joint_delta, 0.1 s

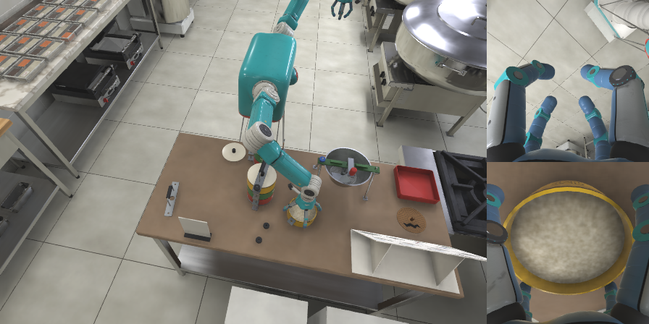R joints 62 109 -96 94 110 -56 -23, 294 -650 51, 0 0 -100, 97 23 1, 126, tips 0 -81 118, 81 0 118, 0 80 119, -80 0 118. L joints 135 90 -92 100 -51 115 -47, 327 367 447, 0 0 -100, 1 -100 0, 42, tips 0 28 123, 28 0 123, 0 -28 123, -28 0 123. Torso joints 506. Base. Camera 154 -1258 1201, -13 57 -81, 97 22 0

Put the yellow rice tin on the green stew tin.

Rt500503502i498500501m500498501r501500501 Lt500500500i499500500m500501500r501500500 B500500500
